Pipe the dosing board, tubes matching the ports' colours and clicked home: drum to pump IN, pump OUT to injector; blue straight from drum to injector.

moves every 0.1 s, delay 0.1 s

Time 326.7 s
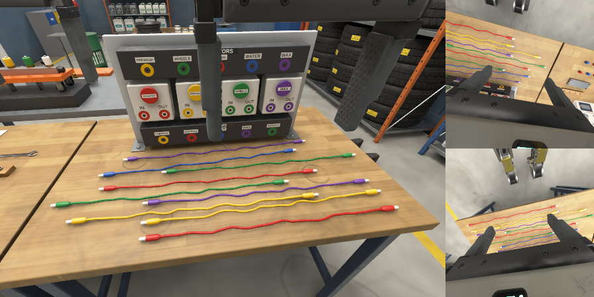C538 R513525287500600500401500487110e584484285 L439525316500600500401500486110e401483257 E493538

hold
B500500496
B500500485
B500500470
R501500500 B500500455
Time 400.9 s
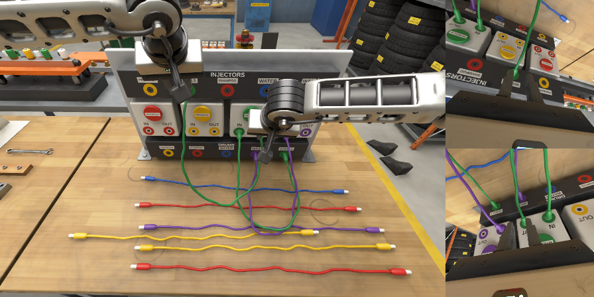C546 R531593349508584553401500516025e593531296 L474559350492584554401501483025e411513295 E500546

R523499487502515498500 L474511475502482500500
R526501488501515498500 L472516476502482500500
R529504489501515498500 L472520478502481500500
R531506489501516498500 L473523481502481500500
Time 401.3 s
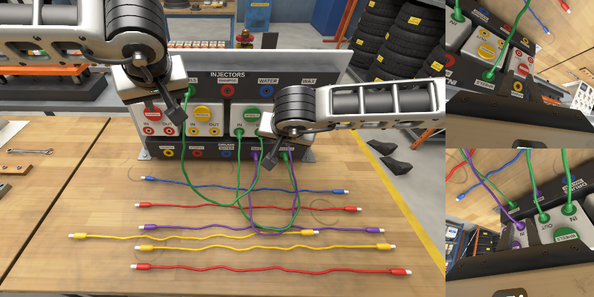C546 R542593344522582552407502537025e597531294 L463565339478582552409502458025e405515293 E500546

R534509488500518499500 L476527485501481500500
R536510488500519499500 L478530489500481500500
R537512488500519500500 L480533494499482500500
R538513488500519500500 L481534497499483500500
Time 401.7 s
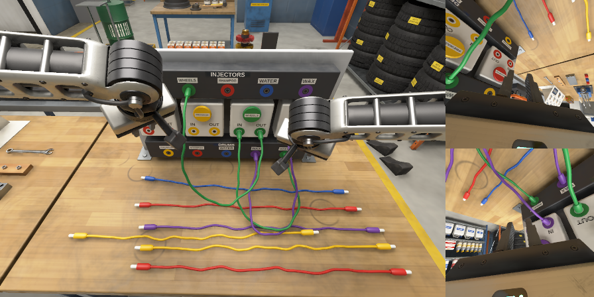C546 R557597339536582545420502561025e603534290 L453577335464582545424503434025e403521293 E500546

R538514488499519500500e515503487 L483535500499483499500
R538515489499519500500e513502488 L484536502499484499500
R537516490500519501500 L484536504499484500500
R535517491500518501500 L484536506499485500500
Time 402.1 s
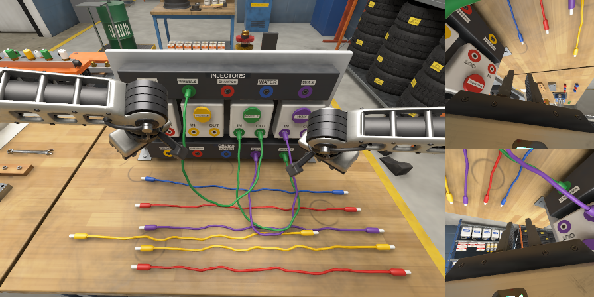C546 R573604334546582532441502580025e609536284 L445593335455583534443502418025e404529294 E500546

R533516492499518501500 L484534508499485499500
R531518494499519502500 L483535509499485499500
R528520497500519502500 L482534513499486499500
R525522499500518501500 L483534516499487499500
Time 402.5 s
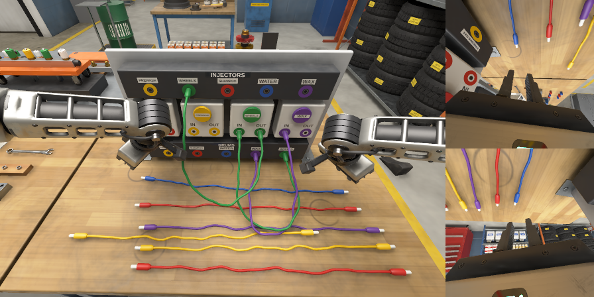C546 R587611331551584518465501594025e612539280 L438608339450584521462501407025e406537295 E500546

R518524502500517501500 L490534516500487498500
R511526505501516501500 L498533514500487499500
R505525506501513501500 L506529511499488500500
R501522506501510501500 L511523507499490500500
